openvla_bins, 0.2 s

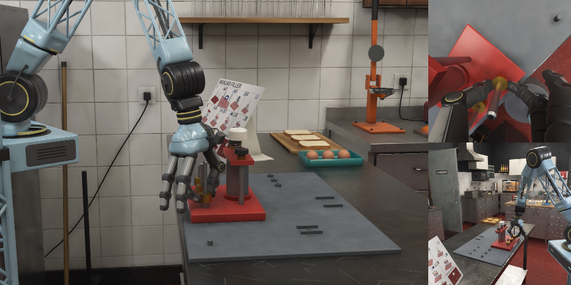R -27 121 1364, 17 97 17, -73 24 -64, 23, tips 0 -24 174, 30 96 176, 0 22 177, -30 99 175. Base. Camera 465, 0 -98 -20

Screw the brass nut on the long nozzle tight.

128 128 128 128 128 128 17 128 106 138 128 129 128 128 164 149 128 130 127 128 128 128
